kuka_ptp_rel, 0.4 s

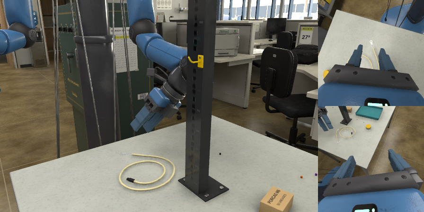R joints 15 -5 105 52 -83 96, 488 -142 229, 42 70 -58, 90 -41 16, 94. L joints 30 2 81 33 -105 19, 380 251 95, -5 -64 -76, -73 54 -41, 47. Torso joints 801. Base. Camera 1086 327 391, -95 -4 -32, -3 100 -2

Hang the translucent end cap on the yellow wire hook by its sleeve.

L: PTP_REL {A1 -0.68, A2 4.48, A3 -11.64, A4 2.48, A5 0.70, A6 17.18}
L: GRIP(40.0)
